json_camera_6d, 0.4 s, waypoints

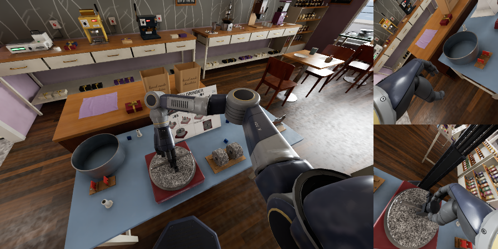R -72 125 553, 0 69 73, 26 70 -66, 34, tips 15 21 125, 24 70 126, 6 70 126, -10 40 66, -21 39 60. L -658 185 379, 1 69 72, -4 72 -69, 52, tips 15 -14 125, 24 -80 125, 6 -80 125, -10 -40 66, -22 -39 60. Base. Camera 690, 0 -68 -73
{"right": {"position": [-0.072, 0.125, 0.553], "rotation": [0.965, -0.191, 0.178, 0.261, 0.703, -0.662], "gripper": 0.034, "thumb": [0.015, 0.021, 0.125], "index": [0.024, 0.070, 0.126], "middle": [0.006, 0.070, 0.126], "ring": [-0.010, 0.040, 0.066], "little": [-0.021, 0.039, 0.060]}, "left": {"position": [-0.658, 0.185, 0.379], "rotation": [0.999, 0.018, -0.034, -0.036, 0.719, -0.694], "gripper": 0.052, "thumb": [0.015, -0.014, 0.125], "index": [0.024, -0.080, 0.125], "middle": [0.006, -0.080, 0.125], "ring": [-0.010, -0.040, 0.066], "little": [-0.022, -0.039, 0.060]}, "base": [0.000, 0.000, 0.000]}

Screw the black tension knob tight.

{"right": {"position": [-0.072, 0.124, 0.554], "rotation": [0.966, -0.190, 0.177, 0.260, 0.704, -0.661], "gripper": 0.016, "thumb": [0.017, 0.047, 0.117], "index": [0.022, 0.053, 0.122], "middle": [0.006, 0.058, 0.121], "ring": [-0.010, 0.040, 0.061], "little": [-0.020, 0.040, 0.055]}, "left": {"position": [-0.657, 0.184, 0.380], "rotation": [0.999, 0.017, -0.034, -0.036, 0.719, -0.694], "gripper": 0.052, "thumb": [0.015, -0.014, 0.125], "index": [0.024, -0.080, 0.125], "middle": [0.007, -0.080, 0.125], "ring": [-0.011, -0.040, 0.066], "little": [-0.021, -0.038, 0.060]}, "base": [0.000, 0.000, 0.000]}
